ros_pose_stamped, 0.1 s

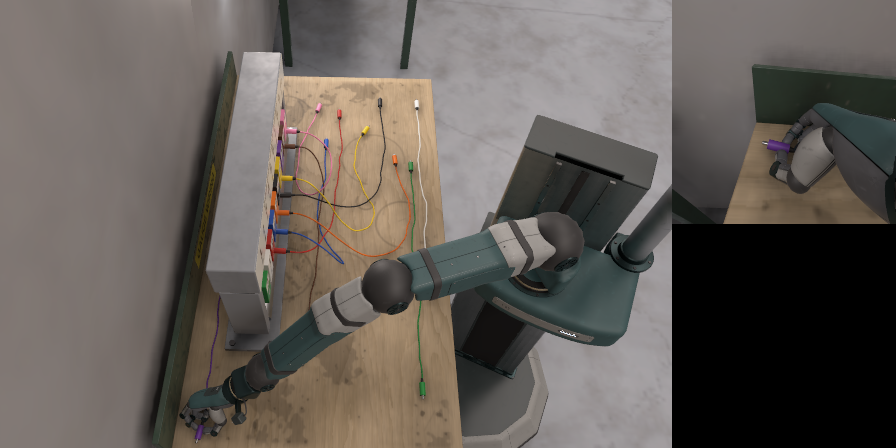R 623 -533 -2, 58 6 -81, 11 -99 0, 2, tips 18 35 106, 18 60 107, 7 43 66. Base. Camera 760 -126 1340, -49 -24 -84, -44 90 0
pose: {position: {x: 0.6228, y: -0.5331, z: -0.0021}, orientation: {x: -0.951, y: -0.053, z: -0.306, w: 0.015}}
gripper: {position: 0.0018}
thumb: {thumb_x: 0.0182, thumb_y: 0.0351, thumb_z: 0.1057}
index: {index_x: 0.0183, index_y: 0.0602, index_z: 0.1070}
middle: {middle_x: 0.0065, middle_y: 0.0435, middle_z: 0.0664}
base: {forward: 0.0000, left: 0.0000, turn_left: 0.000}

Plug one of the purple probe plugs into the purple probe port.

pose: {position: {x: 0.6230, y: -0.5325, z: -0.0018}, orientation: {x: -0.951, y: -0.053, z: -0.305, w: 0.014}}
gripper: {position: 0.0000}
thumb: {thumb_x: 0.0184, thumb_y: 0.0388, thumb_z: 0.1037}
index: {index_x: 0.0183, index_y: 0.0562, index_z: 0.1059}
middle: {middle_x: 0.0065, middle_y: 0.0435, middle_z: 0.0644}
